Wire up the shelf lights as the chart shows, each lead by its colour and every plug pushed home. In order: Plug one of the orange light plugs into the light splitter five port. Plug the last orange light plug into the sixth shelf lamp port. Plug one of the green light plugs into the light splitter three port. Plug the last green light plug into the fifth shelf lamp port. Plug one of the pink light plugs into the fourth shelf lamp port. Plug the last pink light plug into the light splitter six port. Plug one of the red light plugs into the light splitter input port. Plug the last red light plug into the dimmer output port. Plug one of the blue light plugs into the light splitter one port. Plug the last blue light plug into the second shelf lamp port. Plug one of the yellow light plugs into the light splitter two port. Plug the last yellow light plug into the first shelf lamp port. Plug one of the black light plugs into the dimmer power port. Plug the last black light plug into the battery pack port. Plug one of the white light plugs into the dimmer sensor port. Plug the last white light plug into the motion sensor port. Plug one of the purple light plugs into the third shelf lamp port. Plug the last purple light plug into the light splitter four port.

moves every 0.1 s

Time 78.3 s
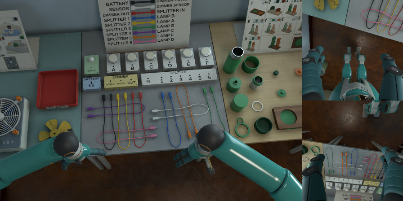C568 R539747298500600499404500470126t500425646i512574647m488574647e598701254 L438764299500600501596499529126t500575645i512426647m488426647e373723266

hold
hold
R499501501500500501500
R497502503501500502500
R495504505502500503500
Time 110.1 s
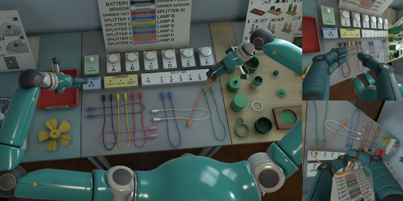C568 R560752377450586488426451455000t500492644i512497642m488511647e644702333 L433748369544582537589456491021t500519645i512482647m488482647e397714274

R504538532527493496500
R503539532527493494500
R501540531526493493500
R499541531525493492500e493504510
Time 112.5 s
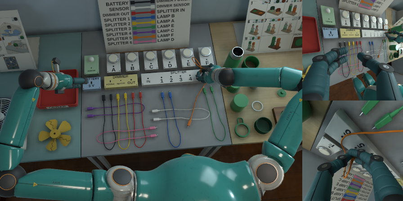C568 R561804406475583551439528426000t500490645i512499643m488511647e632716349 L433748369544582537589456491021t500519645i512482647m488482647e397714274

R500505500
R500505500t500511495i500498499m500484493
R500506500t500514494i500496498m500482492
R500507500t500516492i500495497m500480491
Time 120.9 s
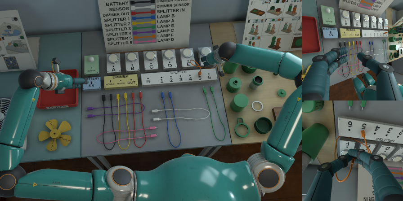C568 R567787415494592540404505473000t500492644i512498642m488512647e622701348 L433748369544582537589456491021t500519645i512482647m488482647e397714274

R507528535517499494500m500475488e496528516
R506533526510500496500e497531515
R503528515505500498500e500528511
R501521505
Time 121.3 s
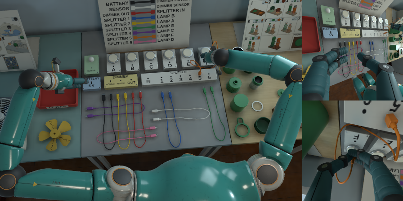C568 R570799427499584554405516473000t500493644i512498642m488512647e621713354 L433748369544582537589456491021t500519645i512482647m488482647e397715274

R501510501t500516492i500494497m500477489
Rt500510496i500498499m500482492
Rt500506498i500501501m500485494
hold
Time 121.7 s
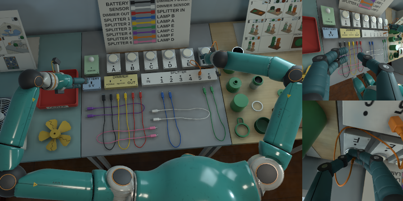C568 R570802427499584555405517473000t500491645i512499643m488512647e621715355 L433748369544582537589456491021t500519645i512482647m488482647e397714274

R500500500m500486494
R500501500
R499504499501500498500
R499507499501500496500
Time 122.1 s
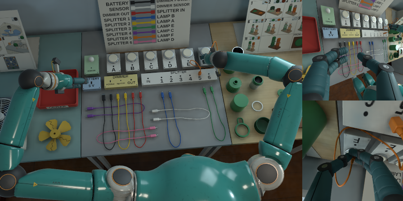C568 R570802427500583555405518473000t500491645i512499644m488512647e621716355 L433748369544582537589456491021t500519645i512482647m488482647e397714274

R499508499501500497500
R499508500
R500506500
R500505500t500509496i500498499m500485494
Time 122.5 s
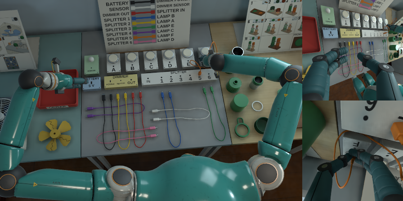C568 R570805427502583556406521474000t500491645i512499644m488512647e619717356 L433748369544582537589456491021t500519645i512482647m488482647e397714274

R500506500t500512495i500497498m500483493
R500508500t500514493i500495497m500481491
R500510500t500516491i500493496m500479490
R501512500t500518490i500492495m500478489
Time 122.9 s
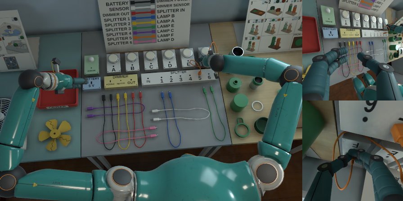C568 R570806427502582557406521474000t500492644i512498643m488512647e619718356 L433748368544582537589456491021t500519645i512482647m488482647e397714274

R501513500t500520489i500491495m500476488e502511503
R501515499t500519490e502513502
Rt500521489m500478490e501511502
R501510500
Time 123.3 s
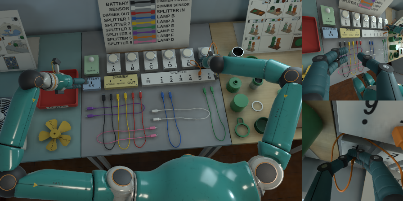C568 R570807427502582557406521474000t500492644i512497642m488512647e620721357 L433748368544582537589456491021t500519645i512482647m488482647e397715274

R501504500
R501498499
R500498500
hold
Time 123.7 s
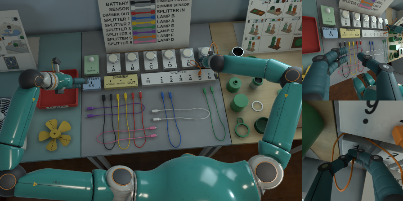C568 R570807427502583556406521474000t500493644i512497642m488512648e621720356 L433748369544582537589456491021t500519645i512482647m488482647e397714274

Rt500514492i500496498m500481492
R500499500t500509496i500501500m500486494
Rt500505498i500501501m500491497 L502501500
R500500500t500502499i500499500m500497499 L510503501502500501500
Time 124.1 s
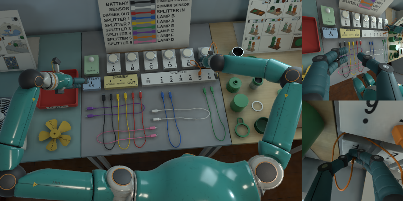C568 R570807427502583556406521474000t500492644i512499643m488513648e621720356 L434748369544582537589456491021t500519645i512482647m488482647e397714274

Rt500500499i500499500m500501500 L521506502503500503500
R500500500t500499499i500501499m500502499 L533510504505500505500
R500498499t500497499i500503499m500503499 L544514505507500506500
R500490496t500496500i500506500m500504499 L552515506509500507500
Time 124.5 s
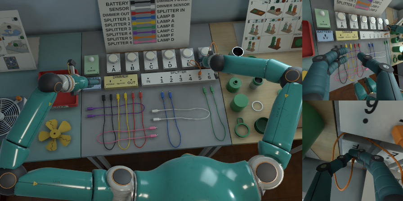C568 R570806426502583556406521474000t500490644i512499642m488516648e621720356 L447752370539582543592463488021t500519645i512482647m488482647e397715276

R501480492t500492501i500515503m500506499 L555516506509500508500
R503469486500500499500i500515504m500503500e510479489 L556517506508500508500
R506462481499498498500t500494501i500512503m500501500e515475484 L556517506508500508500
R511460477499491496500i500507502m500499500e523475478 L556516507508500508500e513524561
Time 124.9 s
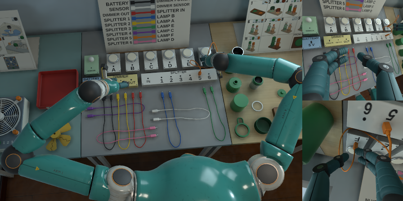C568 R571793421503583556406522472018t500482645i512514646m488520647e626712351 L471759373529580553596476484021t500519645i512482647m488482647e398724294

R516462474498484493500 L557517507508499508500e522523568
R519465476498478491500 L557515507508499508500
R519473478498474489500i500501500 L557517506508499508500
R519477479498472489500i500501500 L556518507508499508500
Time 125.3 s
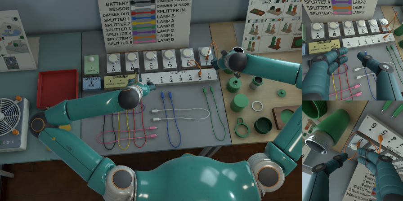C568 R578779410496584554423532445021t500481645i512518646m488519647e639705339 L496767376519576563598490483021t500519645i512482647m488482647e412734325

R519479480499471489500 L556518507507500508500
R519481481500470489500 L556518506507500509500e567512549
R518482482501470489500 L556519506507499509500e570508540
R518483483502470489500 L556520506507499509500e571506531
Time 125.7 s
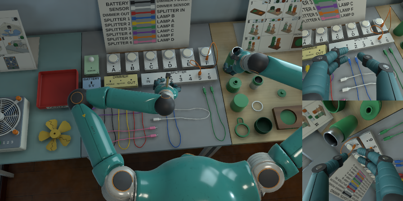C568 R586770402486586550460541418021t500481645i512518646m488519647e651706326 L520775379509571570599504484021t500519645i512482647m488482647e441740347

R518485483502469489500 L556520506506500508500e572495522
R519486483503469489500 L555522505506500508500e572484515
R518485483504469490500 L554522506506499509500e574479507
R518486483505469490500 L554523506506499509500e574489500
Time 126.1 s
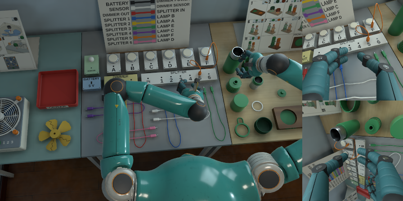C568 R594763394477586545507548412021t500481645i512518646m488519647e660710314 L544784382498564577597519486021t500519645i512482647m488482647e473735354

R517487484505469491500 L553524506506499508500e569504494
R517488485506469491500 L551529505504499508500e568508487
R517486485507469492500 L549530505504499508500e564510481
R517488485508469492500 L542531504504500506500e553519480
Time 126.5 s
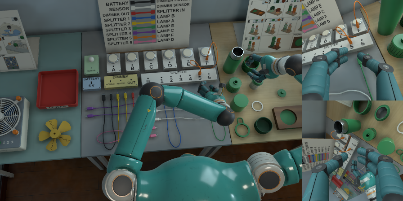C568 R600758388469586541546551428021t500481645i512518646m488519647e665715304 L564794385490558581595531490021t500519645i512482647m488482647e504737348

R517489485508469492500 L532532503502500504500
R516488486509468492500 L518527502501500502500
R515489487510469493500 L508520501
R515490487510469494500 L502511500499501500500
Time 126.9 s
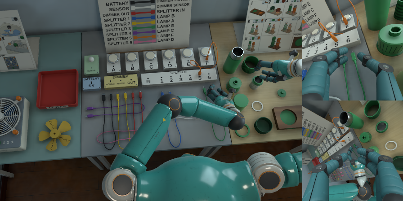C568 R608752380459584535580551470021t500481645i512518646m488519647e668720297 L576807386485554583593537492021t500519645i512482647m488482647e516746342

R514490487511470494500 L500504500
R513492489511472495500
R511493491509476496500
R507495494507483497500
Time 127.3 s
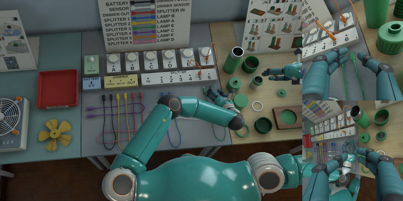C568 R613748375452582529588547513021t500481645i512518646m488519647e669723292 L576808386486554583593537491021t500519645i512482647m488482647e516746342

R504497497505489498500
R502499498502494499500
hold
hold
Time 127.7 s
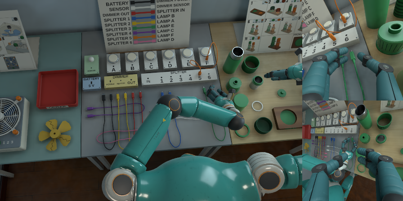C568 R615747374450582528586544525021t500481645i512518646m488519647e669723292 L576808386486555583593537491021t500519645i512482647m488482647e515746342

L500501501
L498504504500499499500
L496507507
L497509506t500497499i500503499m500503499
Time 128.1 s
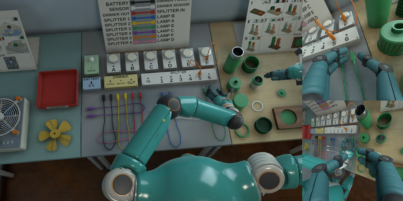C568 R615748374450582528586544524021t500481645i512518646m488519647e669723292 L575809387486555583593536492021t500519645i512482647m488482647e515747343

L499511502t500497500i500503500m500503500
L500511499t500496500i500505500m500505500
L499508499t500497501
Lt500497500i500505500m500505500
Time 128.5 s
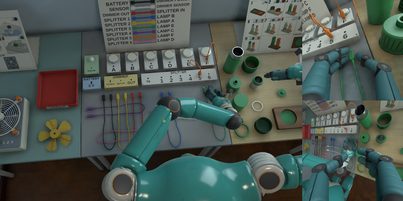C568 R615747374450582528586544524021t500481645i512518646m488519647e669723292 L575813388486554583593536492012t500514645i512486646m488486646e515750342

L498504500t500497501i500505500m500505500
Lt500497501i500505500m500505500
Lt500502501i500505500m500499500
Li500505500m500500499
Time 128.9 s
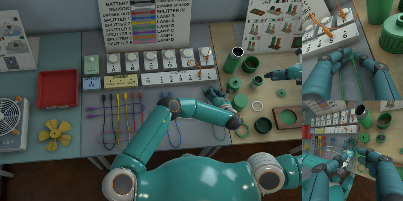C568 R615748374450582528586544524021t500481645i512518646m488519647e669723292 L575813388486554583593536492005t500511645i512491647m488488647e515750342

Li500505500
L499503500t500491497i500505497m500510497
Lt500482492i500511494m500516494
Lt500476487i500515491m500521491
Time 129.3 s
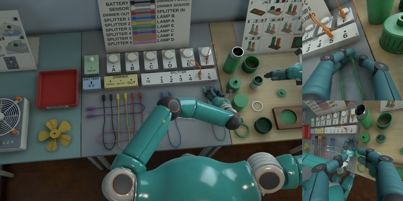C568 R615748374450582528586544524021t500481645i512518646m488519647e669723292 L575813388486554583593536492000t500509644i512498644m488488647e515750342

Lt500479488i500512493m500522490
L499501500t500481489m500523490
L499498500
L498489500
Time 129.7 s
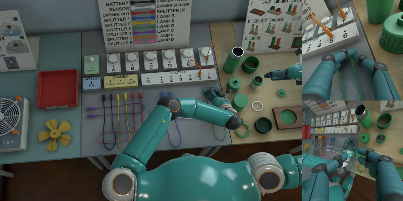C568 R615748374450582528586544524021t500481645i512518646m488519647e669723292 L575813388486555583593536492000t500507643i512501642m488487647e515750342

L497479500500499498500t500484492i500507497m500522490
L491469499497498491500t500490495i500502499m500517492
L486464499493497484500t500494498i500499501m500513495
L480464501489494478500t500493497m500514494
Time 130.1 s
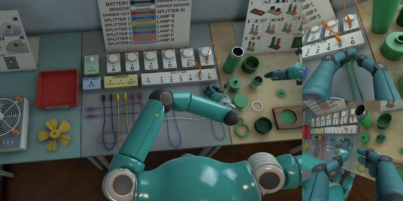C568 R615747374450582528586544524021t500481645i512518646m488519647e669723292 L571801387491560580597524493000t500508644i512500643m488487647e506741347

L477468501486492474500t500490495i500503498m500516493
L476474503484490472500t500487493i500505497m500518492
L475479504482489473500t500485492i500507496m500520491
L475484506481488474500t500483491i500508496m500522490
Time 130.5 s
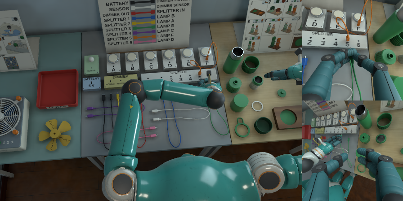C568 R615748374450582528586544524021t500481645i512518646m488519647e669723292 L563790388507575566599488504000t500508644i512500643m488487647e481738354

L475487508480487475500t500481490i500509495m500524489
L475490509478486477500t500484491i500507496m500522489
L475492510476486478500t500489495i500503499m500518492
L476496513475485480500t500495498i500499501m500514494
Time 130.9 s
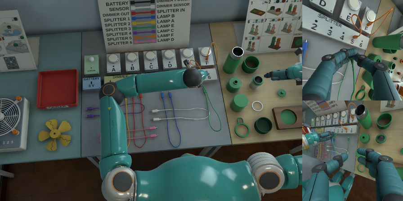C568 R615748374450582528586544524021t500481645i512518646m488519647e669723292 L551784391529587539583457536000t500507644i512501643m488487647e461744353

L476499515475485482500
L476502517474485484500t500494497
L476505519472485486500t500493497
L477510521472485489500
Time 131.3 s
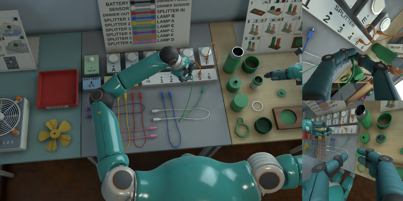C568 R615748374450582528586544524021t500481645i512518646m488519647e669723292 L540785398545588512560460570000t500508644i512500644m488488647e453751351

L479517523473486491500
L484526523478490493500
L489531520485493496500
L493528512493496499500
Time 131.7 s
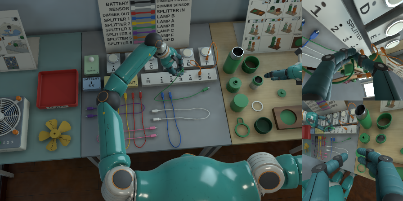C568 R615748374450582528586544524021t500481645i512518646m488519647e669723292 L534795407554583490544482588000t500508644i512500644m488488647e460756351

L497521505
L499512501
hold
hold
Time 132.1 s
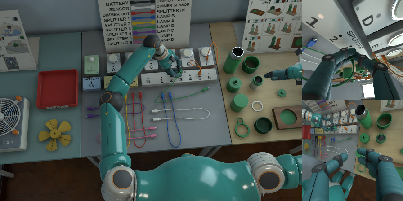C568 R615748374450582528586544524021t500481645i512518646m488519647e669723292 L533801408554583490543483589000t500509644i512500644m488488647e461758351

hold
L501501500502500500500
L502503500503500499500
L501505500
